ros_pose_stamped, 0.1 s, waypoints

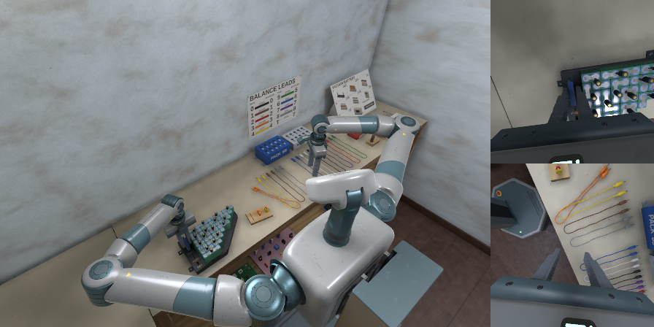R 451 -395 188, 0 0 -100, 87 -50 0, 60. L 563 272 64, 0 0 -100, 0 -100 0, 19. Base. Camera -140 413 1093, 61 -43 -66, -60 -80 -5
right_pose: {position: {x: 0.4508, y: -0.3952, z: 0.1885}, orientation: {x: 0.866, y: 0.499, z: 0.001, w: 0.001}}
right_gripper: {position: 0.0599}
left_pose: {position: {x: 0.5632, y: 0.2716, z: 0.0636}, orientation: {x: 1.000, y: -0.001, z: -0.001, w: 0.000}}
left_gripper: {position: 0.0189}
base: {forward: 0.0000, left: 0.0000, turn_left: 0.000}

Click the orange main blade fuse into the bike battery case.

right_pose: {position: {x: 0.4509, y: -0.3954, z: 0.1882}, orientation: {x: 0.866, y: 0.499, z: 0.001, w: 0.001}}
left_pose: {position: {x: 0.5632, y: 0.2724, z: 0.0884}, orientation: {x: 1.000, y: -0.001, z: -0.001, w: 0.003}}
base: {forward: 0.0000, left: -0.0001, turn_left: 0.000}
